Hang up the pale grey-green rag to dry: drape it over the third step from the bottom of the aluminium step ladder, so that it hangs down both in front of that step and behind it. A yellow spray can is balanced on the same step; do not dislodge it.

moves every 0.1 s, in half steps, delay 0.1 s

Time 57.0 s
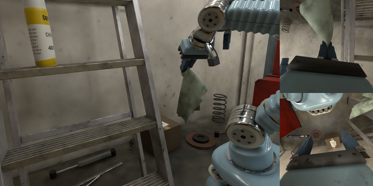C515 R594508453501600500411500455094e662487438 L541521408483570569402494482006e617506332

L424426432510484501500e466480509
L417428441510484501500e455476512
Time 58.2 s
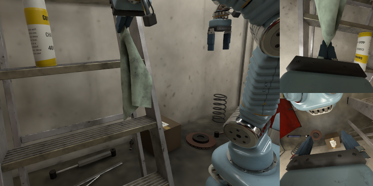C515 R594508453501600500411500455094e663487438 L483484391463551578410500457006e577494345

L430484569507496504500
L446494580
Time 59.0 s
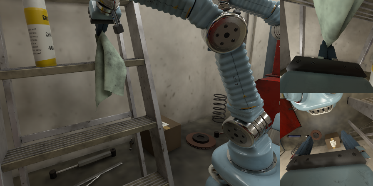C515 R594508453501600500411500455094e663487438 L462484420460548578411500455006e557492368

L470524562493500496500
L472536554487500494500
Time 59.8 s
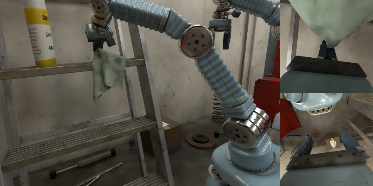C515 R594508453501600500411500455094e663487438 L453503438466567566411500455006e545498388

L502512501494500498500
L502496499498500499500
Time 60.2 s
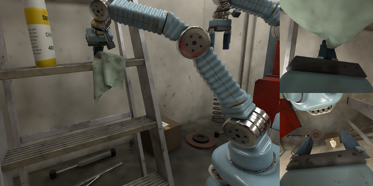C515 R594508453501600500411500455094e663487438 L453507438468571563411500455006e544499390

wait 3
L504496499
hold
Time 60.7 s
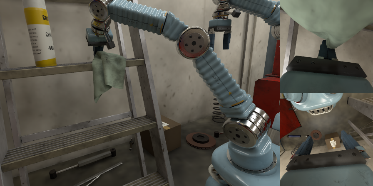C515 R594508453501600500411501455094e663487438 L453507438468571563411500455006e543499390

hold
hold
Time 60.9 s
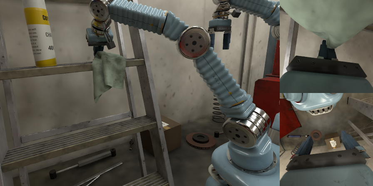C515 R594508453501600500411501455094e663487438 L453507438468571563411500455006e544499390

hold
hold
hold
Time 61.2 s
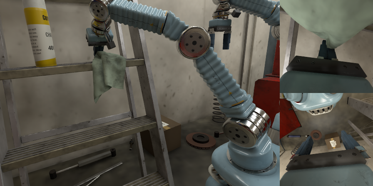C515 R594508453501600500411501455094e663487438 L453507438468571563411500455006e544499390

hold
hold
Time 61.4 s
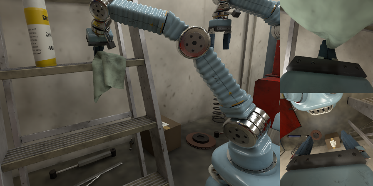C515 R594508453501600500411501455094e663487438 L453507438468571563411500455006e544499390

hold
hold
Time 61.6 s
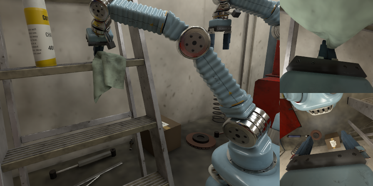C515 R594508453501600500411501455094e663487438 L453507438468571563411500455006e544499390

hold
hold
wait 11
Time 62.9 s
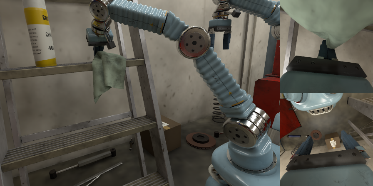C515 R594508453501600500411501455094e663487438 L453507438468571563411500455006e544499390

hold
hold
hold
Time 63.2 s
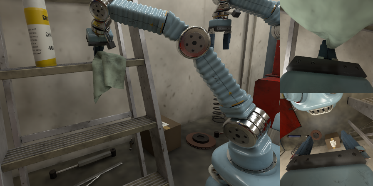C515 R594508453501600500411501455094e663487438 L453507438468571563411500455006e544499390

hold
hold
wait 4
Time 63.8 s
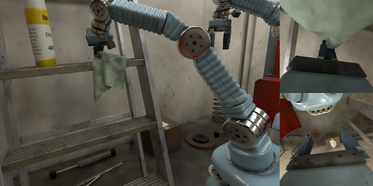C515 R594508453501600500411501455094e663487438 L453507438468571563411500455006e544499390

hold
hold
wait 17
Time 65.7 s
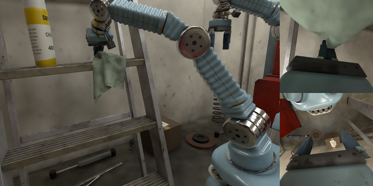C515 R594508453501600500411501455094e663487438 L453507438468571563411500455006e544499390

hold
hold
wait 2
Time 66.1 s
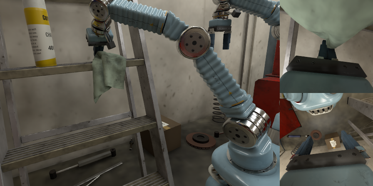C515 R594508453501600500411501455094e663487438 L453507438468571563411500455006e544499390

hold
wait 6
L500496506
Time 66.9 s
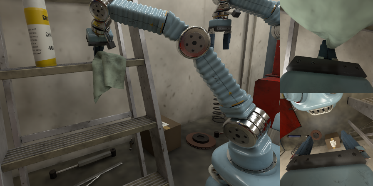C515 R594508453501600500411501455094e663487438 L453507438468571563411500455006e544499390

L496496513
L493496519
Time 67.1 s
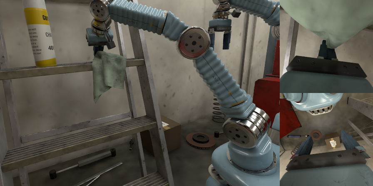C515 R594508453501600500411501455094e663487438 L453507439468571563411500455006e543499390

L493496517
hold
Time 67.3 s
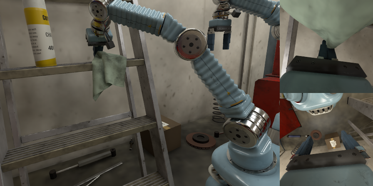C515 R594508453501600500411500455094e663487438 L452507441468571563411500455006e542500392

hold
hold
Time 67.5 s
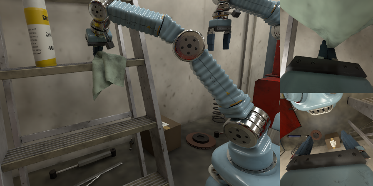C515 R594508453501600500411501455094e663487438 L451507441468571563411500455006e541501393

hold
hold
